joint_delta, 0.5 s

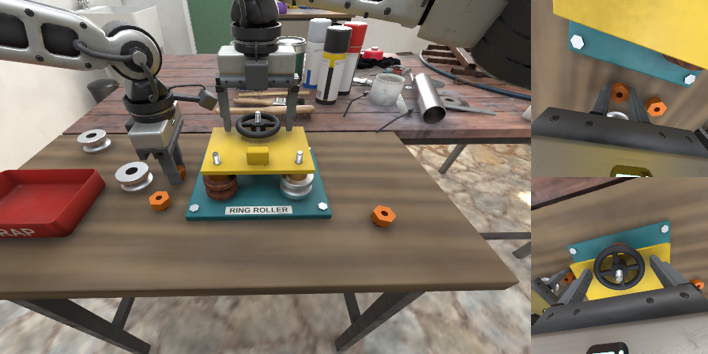R joints 110 6 -95 68 -70 95 -119, 482 13 899, 0 0 -100, 1 -100 0, 101. L joints 127 35 -129 103 -63 70 148, 439 173 818, 0 0 -100, -100 -9 0, 29. Torso joints 221. Base. Head 0 43. Camera 123 0 1099, 73 0 -68, 0 -100 0

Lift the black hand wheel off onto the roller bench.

R500500500502500500501471 L500500500500501500499471 B500500500
